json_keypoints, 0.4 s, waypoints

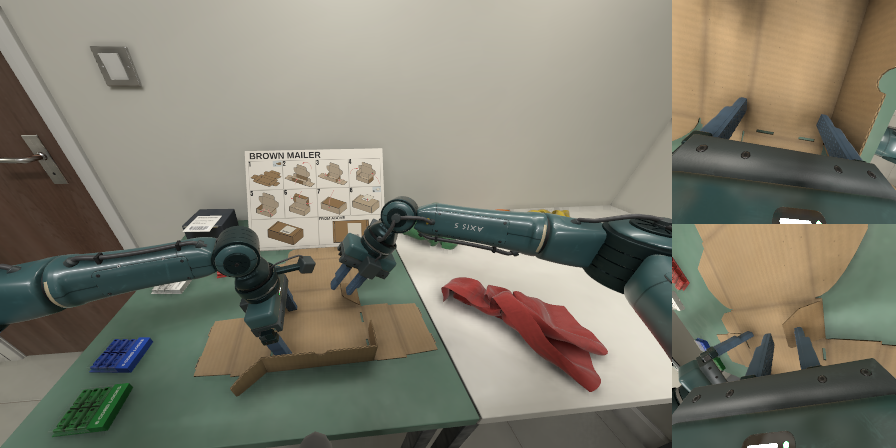R 472 -49 48, 1 50 -87, 1 -87 -50, 30. L 397 66 17, 1 -26 -97, -100 -2 0, 99. Base. Camera 117 -7 429, 85 -6 -52, -8 -100 0
{"right": {"points": [471.0, -108.9, 151.9, 471.5, -27.4, 60.3, 471.9, -70.8, 35.4]}, "left": {"points": [396.0, 97.6, 132.5, 337.5, 65.0, 16.6, 456.0, 67.3, 16.8]}, "base": [0.0, 0.0, 0.000]}

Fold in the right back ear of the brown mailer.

{"right": {"points": [472.4, -99.4, 128.1, 472.8, -17.9, 36.6, 473.1, -61.2, 11.7]}, "left": {"points": [393.8, 96.0, 116.8, 334.5, 64.2, 0.7, 454.4, 66.1, 1.0]}, "base": [0.0, -0.1, 0.000]}
